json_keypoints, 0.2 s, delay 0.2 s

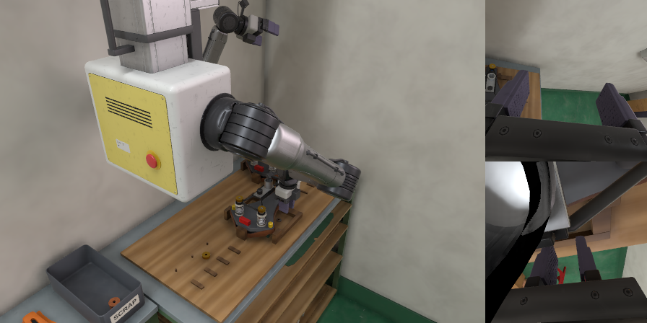R 479 -80 95, 0 0 -100, 100 -4 0, 28. L 624 128 691, 82 -42 -39, -20 -85 49, 94. Base. Camera -518 -653 972, 68 53 -51, 61 -79 -1
{"right": {"points": [479.1, -80.5, 214.9, 454.6, -79.4, 95.0, 502.9, -81.3, 94.9]}, "left": {"points": [525.3, 178.9, 737.0, 612.2, 80.1, 718.6, 635.3, 176.7, 662.5]}, "base": [0.0, 0.0, 0.000]}

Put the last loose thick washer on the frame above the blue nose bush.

{"right": {"points": [478.4, -79.9, 194.2, 455.5, -86.9, 74.2, 502.1, -74.0, 74.2]}, "left": {"points": [525.3, 178.8, 737.0, 612.3, 80.0, 718.7, 635.3, 176.6, 662.6]}}
